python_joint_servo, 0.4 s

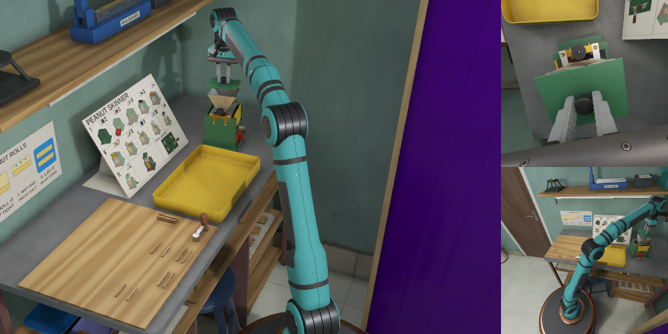R joints -24 23 56 0 100 33, 797 335 266, 0 0 -100, 15 99 0, 22. Base. Camera -1182 163 1146, 84 3 -54, 5 -100 2
arm.servo_j([-0.426, 0.401, 0.985, 0.003, 1.754, 0.576])
arm.gripper.move(0.022)
base.move(0.000, 0.000, 0.000)

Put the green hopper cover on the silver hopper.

arm.servo_j([-0.424, 0.399, 1.021, 0.003, 1.721, 0.582])
arm.gripper.move(0.001)
